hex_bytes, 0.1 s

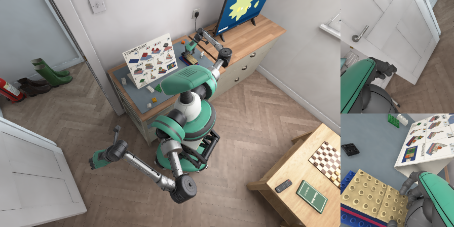R 216 989 1118, -2 100 -1, -83 -2 -56, 33, tips 15 14 110, 16 79 110, 6 45 64, -10 43 57, -22 41 51. L -281 789 152, 0 100 0, 100 0 9, 96, tips 15 12 123, 21 -106 124, 4 -106 125, -13 -107 122, -28 -104 102. Base. Camera 1054, 4 88 46, 100 -4 0

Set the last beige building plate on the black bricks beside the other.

80080482E8287FA802D00800800800800800800800800800800800800800800800800800800800800800000800800800800800800800800800800800800800800800800800800
